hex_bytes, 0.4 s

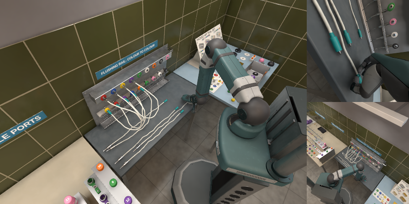R 278 983 859, 30 88 37, -77 -1 64, 6, tips 18 32 106, 18 62 108, 6 44 74. Base. Camera 983, 1 75 66, 100 -1 0

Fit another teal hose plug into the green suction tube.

819800822800800800FA78028378028077C37FD800800800800800800
